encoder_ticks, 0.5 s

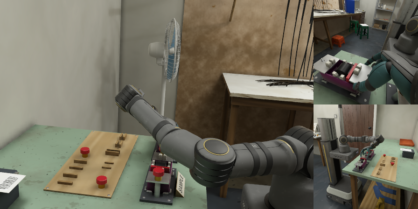R joints -31 92 -104 82 45 104 135, 412 -210 75, -2 -57 -82, -100 8 -3, 35, tips 12 7 105, 14 71 105, 5 38 52. Torso joints 436. Base. Camera 386 771 485, 6 -95 -30, -99 -8 6
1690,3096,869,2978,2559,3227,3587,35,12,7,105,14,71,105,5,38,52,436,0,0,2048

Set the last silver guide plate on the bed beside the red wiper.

1688,3099,873,2983,2562,3224,3589,20,14,27,102,15,52,102,5,38,52,436,0,0,2048
